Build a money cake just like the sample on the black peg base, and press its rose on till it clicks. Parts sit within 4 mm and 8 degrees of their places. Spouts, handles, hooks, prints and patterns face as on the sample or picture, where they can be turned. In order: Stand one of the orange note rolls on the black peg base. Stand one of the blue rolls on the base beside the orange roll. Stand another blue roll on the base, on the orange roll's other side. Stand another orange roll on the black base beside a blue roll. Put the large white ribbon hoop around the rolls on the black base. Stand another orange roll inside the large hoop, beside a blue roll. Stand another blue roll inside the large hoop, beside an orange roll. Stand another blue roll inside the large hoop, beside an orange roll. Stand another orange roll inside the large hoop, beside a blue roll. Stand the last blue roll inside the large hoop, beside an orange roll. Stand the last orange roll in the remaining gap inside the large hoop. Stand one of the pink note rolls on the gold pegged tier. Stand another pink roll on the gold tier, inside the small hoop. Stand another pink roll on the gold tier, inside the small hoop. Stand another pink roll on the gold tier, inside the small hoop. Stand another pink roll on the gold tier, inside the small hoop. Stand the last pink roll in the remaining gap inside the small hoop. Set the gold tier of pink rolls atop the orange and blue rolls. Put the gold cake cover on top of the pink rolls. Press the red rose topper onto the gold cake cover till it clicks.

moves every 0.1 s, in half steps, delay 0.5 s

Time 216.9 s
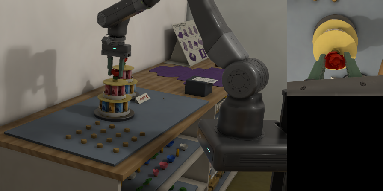C516 R476603675500600500406500535036e529492620

R503498499
R503494499
hold
hold
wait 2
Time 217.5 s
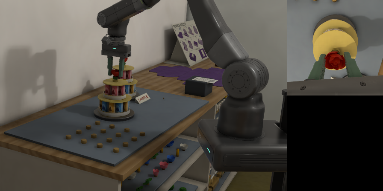C516 R476603675500600500406500535036e529492620

R503496499502500501520
R503494499
R503474499
R503446499
R507420492
R516410485
